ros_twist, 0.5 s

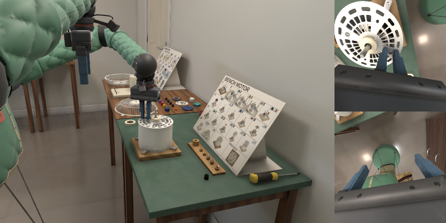R 454 -184 369, 0 0 -100, 0 -100 0, 110. L 657 54 138, 0 0 -100, -88 47 0, 14. Camera 511 -947 540, 21 91 -35, 98 -22 3

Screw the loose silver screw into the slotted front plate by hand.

right_twist: {linear: {x: 0.000, y: 0.000, z: 0.000}, angular: {x: 0.00, y: 0.00, z: 0.00}}
right_gripper: {position: 0.110}
left_twist: {linear: {x: 0.000, y: -0.001, z: 0.001}, angular: {x: 0.01, y: 0.00, z: 2.06}}
left_gripper: {position: 0.014}
